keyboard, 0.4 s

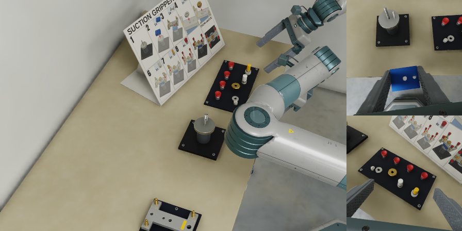R 329 1079 1249, -67 74 -5, -7 1 100, 128. L 296 1050 947, -41 91 11, 25 0 97, 55. Base. Camera 2062, 0 75 67, 100 -1 0

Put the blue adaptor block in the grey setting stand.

L> a13 r6 w1 x10
